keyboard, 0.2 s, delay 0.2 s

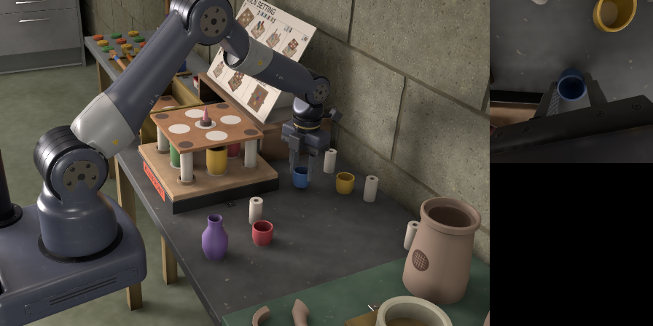R 162 709 1222, 0 100 0, 73 0 -68, 42. Base. Camera 760, 1 49 87, 100 -3 0

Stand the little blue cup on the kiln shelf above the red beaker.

> a15 r45 w8 x5
